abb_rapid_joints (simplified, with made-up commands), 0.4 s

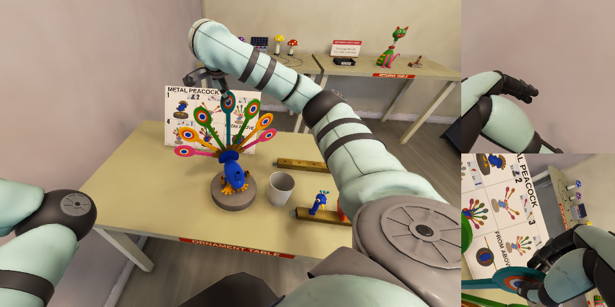R joints 75 52 -42 95 103 -150 110, 537 -275 400, -6 -33 -94, 95 -31 5, 18, tips 13 24 105, 18 55 106, 3 54 105. L joints 80 -9 48 131 -32 -98 89, 408 447 570, 94 29 -20, 32 -93 17, 81, tips 13 10 103, 18 -89 104, 3 -89 105. Torso joints 440. Base. Head -28 43. Camera 68 -40 646, 65 -35 -68, -47 -88 0
T_ROB_R: MoveAbsJ [74.7,51.9,-41.7,95.3,103.4,-149.8,110.0], v10, fine, tool0;
T_ROB_R: g_MoveTo 18.0;
T_ROB_R: Set_thumb [12.6,23.9,104.6];
T_ROB_R: Set_index [17.5,54.7,105.8];
T_ROB_R: Set_middle [3.0,54.2,105.3];
T_ROB_L: MoveAbsJ [80.2,-9.4,48.3,130.6,-31.9,-98.3,88.5], v10, fine, tool0;
T_ROB_L: g_MoveTo 80.6;
T_ROB_L: Set_thumb [12.7,10.3,103.3];
T_ROB_L: Set_index [17.8,-89.0,104.3];
T_ROB_L: Set_middle [3.4,-89.5,105.3];
Set_torso [439.7];
Set_base [0.0,0.0,0.0];
Set_head [-28.1,42.7];

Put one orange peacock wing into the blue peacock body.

T_ROB_R: MoveAbsJ [79.3,61.9,-44.8,97.9,105.6,-139.7,98.5], v150, fine, tool0;
T_ROB_R: g_MoveTo 20.2;
T_ROB_R: Set_thumb [12.5,22.4,104.6];
T_ROB_R: Set_index [17.5,55.6,105.9];
T_ROB_R: Set_middle [3.0,55.8,105.3];
T_ROB_L: MoveAbsJ [80.2,-9.4,47.9,130.7,-31.9,-98.6,88.7], v10, fine, tool0;
Set_base [0.0,-0.1,0.0];
